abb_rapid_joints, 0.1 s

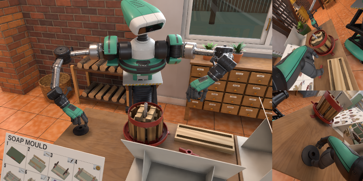R joints 74 89 -83 99 125 -59 -77, 418 -382 850, 1 0 -100, 33 95 0, 52, tips 15 14 124, 24 80 125, 6 80 125, -10 40 66, -21 39 60. L joints 104 60 -81 87 125 -85 -60, 505 231 1052, 1 -1 -100, 0 100 -1, 28, tips 15 -17 124, 15 -76 125, 7 -43 74, -10 -41 66, -22 -39 60. Torso joints 231. Base. Camera 1321 -72 1598, -86 2 -51, 3 100 -2
T_ROB_R: MoveAbsJ [74.0,89.4,-82.5,99.2,124.7,-59.1,-76.6], vmax, fine, tool0;
T_ROB_R: g_MoveTo 51.6;
T_ROB_R: Set_thumb [15.1,13.7,124.4];
T_ROB_R: Set_index [23.7,80.4,125.4];
T_ROB_R: Set_middle [6.4,80.3,125.1];
T_ROB_R: Set_ring [-9.7,40.1,66.3];
T_ROB_R: Set_little [-21.3,39.0,59.8];
T_ROB_L: MoveAbsJ [103.6,59.6,-81.4,86.7,124.6,-84.7,-60.3], vmax, fine, tool0;
T_ROB_L: g_MoveTo 28.0;
T_ROB_L: Set_thumb [15.4,-16.8,124.0];
T_ROB_L: Set_index [15.1,-76.3,125.2];
T_ROB_L: Set_middle [6.6,-43.2,73.8];
T_ROB_L: Set_ring [-9.8,-40.6,65.9];
T_ROB_L: Set_little [-21.6,-39.0,59.6];
Set_torso [230.6];
Set_base [0.0,0.0,0.0];

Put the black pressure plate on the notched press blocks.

T_ROB_R: MoveAbsJ [73.3,88.7,-83.0,98.6,124.7,-58.1,-77.2], vmax, fine, tool0;
T_ROB_R: g_MoveTo 51.8;
T_ROB_R: Set_thumb [15.2,13.6,124.3];
T_ROB_R: Set_index [23.7,80.2,125.3];
T_ROB_R: Set_middle [6.4,80.1,125.1];
T_ROB_R: Set_ring [-9.8,40.8,65.9];
T_ROB_R: Set_little [-21.3,39.0,60.2];
T_ROB_L: g_MoveTo 28.7;
T_ROB_L: Set_thumb [15.2,-16.7,124.0];
T_ROB_L: Set_index [15.2,-75.9,125.2];
T_ROB_L: Set_middle [6.6,-43.7,73.6];
T_ROB_L: Set_ring [-9.9,-40.7,65.8];
T_ROB_L: Set_little [-21.4,-39.0,59.7];
Set_base [0.0,0.1,0.0];
